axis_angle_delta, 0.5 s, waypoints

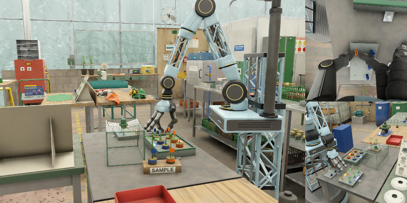R 457 -5 33, 3 2 -100, 96 29 4, 16, tips 0 -21 175, 30 115 165, 0 19 178, -30 115 165. Base. Camera 549 1517 451, -1 -99 -16, -100 1 -1

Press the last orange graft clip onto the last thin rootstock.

position: 0.0 0.0 0.0; rotation: -0.71 -0.70 -0.11 0.1; gripper: 0.0; thumb: 0.0 1.0 0.0; index: 0.0 0.2 -0.2; middle: 0.0 -1.1 -0.2; ring: 0.0 0.2 -0.2
base: 0.0 0.0 0.0
